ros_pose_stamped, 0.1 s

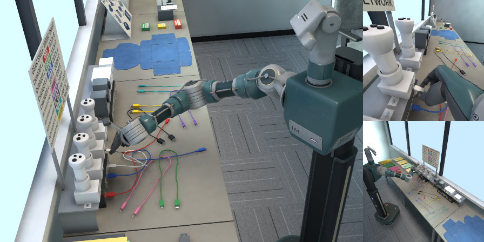R 539 -537 140, 43 -33 -84, -61 -79 0, 3, tips 16 33 124, 16 57 125, 7 45 63, -10 43 55, -22 42 50. Base. Camera 1038 721 1168, -45 -69 -57, -82 58 -5
pose: {position: {x: 0.5388, y: -0.5366, z: 0.1404}, orientation: {x: 0.908, y: -0.307, z: 0.268, w: 0.093}}
gripper: {position: 0.0030}
thumb: {thumb_x: 0.0158, thumb_y: 0.0331, thumb_z: 0.1242}
index: {index_x: 0.0158, index_y: 0.0575, index_z: 0.1255}
middle: {middle_x: 0.0068, middle_y: 0.0448, middle_z: 0.0626}
ring: {ring_x: -0.0099, ring_y: 0.0431, ring_z: 0.0555}
little: {little_x: -0.0220, little_y: 0.0424, little_z: 0.0503}
base: {forward: 0.0000, left: 0.0000, turn_left: 0.000}

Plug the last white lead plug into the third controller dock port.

pose: {position: {x: 0.5387, y: -0.5371, z: 0.1405}, orientation: {x: 0.908, y: -0.303, z: 0.274, w: 0.092}}
gripper: {position: 0.0000}
thumb: {thumb_x: 0.0161, thumb_y: 0.0408, thumb_z: 0.1221}
index: {index_x: 0.0169, index_y: 0.0491, index_z: 0.1226}
middle: {middle_x: 0.0067, middle_y: 0.0443, middle_z: 0.0632}
ring: {ring_x: -0.0101, ring_y: 0.0429, ring_z: 0.0558}
little: {little_x: -0.0216, little_y: 0.0424, little_z: 0.0502}
base: {forward: 0.0001, left: 0.0000, turn_left: 0.000}
